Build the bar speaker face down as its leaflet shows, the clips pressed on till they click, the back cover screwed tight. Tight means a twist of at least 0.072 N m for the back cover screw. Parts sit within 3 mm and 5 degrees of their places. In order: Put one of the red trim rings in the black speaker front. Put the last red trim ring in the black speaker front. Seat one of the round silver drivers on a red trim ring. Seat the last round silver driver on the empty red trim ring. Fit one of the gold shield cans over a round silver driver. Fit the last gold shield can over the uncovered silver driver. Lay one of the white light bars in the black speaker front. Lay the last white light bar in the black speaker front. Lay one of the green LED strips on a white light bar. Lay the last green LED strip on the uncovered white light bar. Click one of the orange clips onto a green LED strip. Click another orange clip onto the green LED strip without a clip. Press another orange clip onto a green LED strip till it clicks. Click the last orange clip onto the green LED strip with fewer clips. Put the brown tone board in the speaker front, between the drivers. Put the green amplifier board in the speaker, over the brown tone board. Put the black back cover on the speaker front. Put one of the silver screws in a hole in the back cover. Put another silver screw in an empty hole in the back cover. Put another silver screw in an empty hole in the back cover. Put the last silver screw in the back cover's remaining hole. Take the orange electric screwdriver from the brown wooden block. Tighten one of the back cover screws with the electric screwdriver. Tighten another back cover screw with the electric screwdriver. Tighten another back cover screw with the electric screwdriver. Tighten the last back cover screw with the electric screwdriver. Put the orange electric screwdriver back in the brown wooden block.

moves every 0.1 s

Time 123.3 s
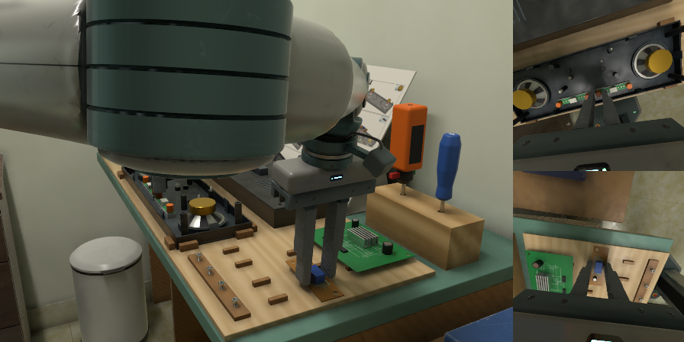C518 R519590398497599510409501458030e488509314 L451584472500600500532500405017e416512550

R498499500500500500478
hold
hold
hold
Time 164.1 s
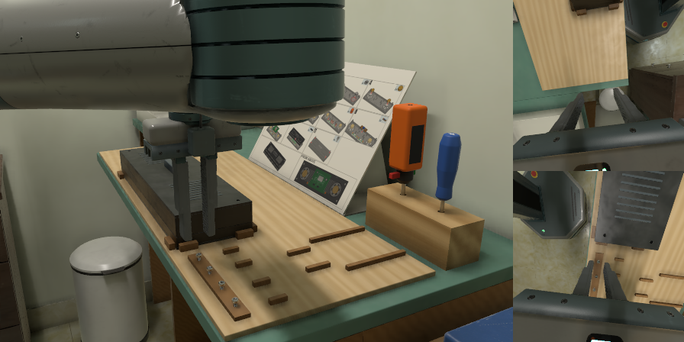C518 R477581413500600500590500543025e499507332 L417559584501600500410500456070e333506586

R500525500e502511504
R500523500e502508503 Le503499500
R499515500
R499508499
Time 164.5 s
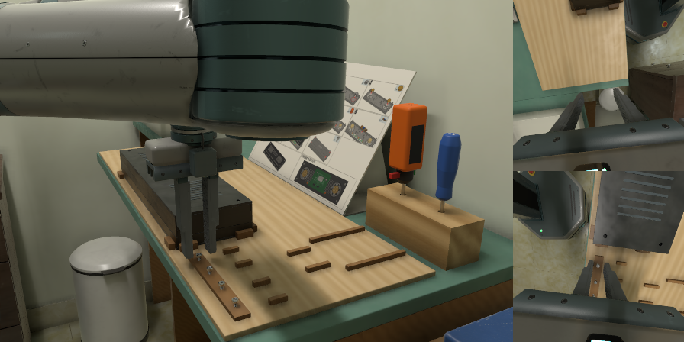C518 R477588413500600500590500543025e499509333 L417559584501600500410500456070e333506586

hold
hold
hold
hold
R500499500500500500475
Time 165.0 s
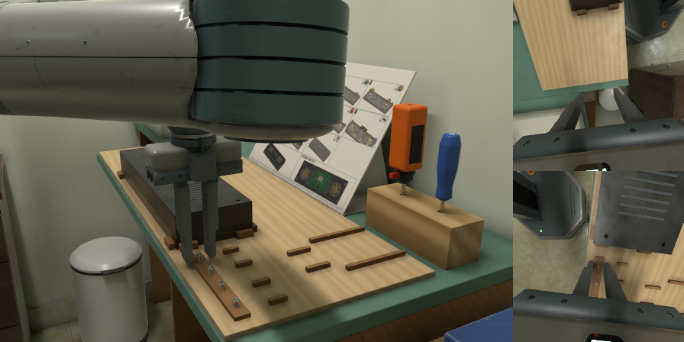C518 R477589413500600500590500543025e499510332 L417559584501600500410500456070e333506586

hold
hold
hold
R499491499
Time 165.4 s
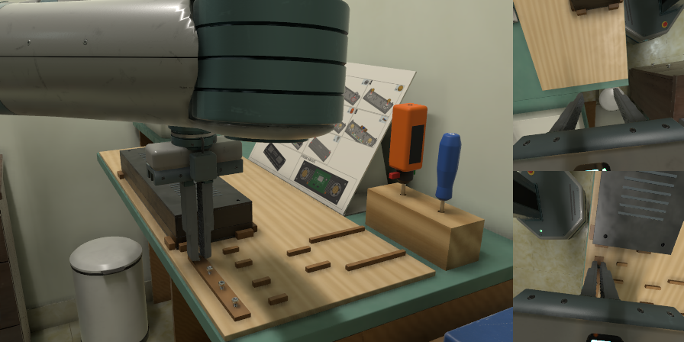C518 R477589413500600500590500543008e499510333 L417559584501600500410500456070e333506586

R499475499
R498460500
R497452503
R494454511
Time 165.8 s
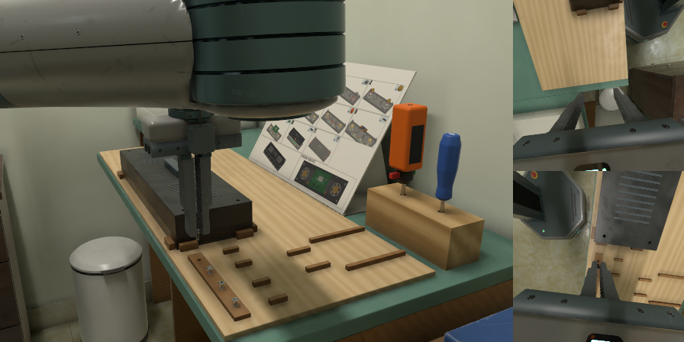C518 R477577414500600500591500543008e499506332 L417559584501600500410500456070e333506586

R488462523e511474533
R484475534
R481488539
R483499535
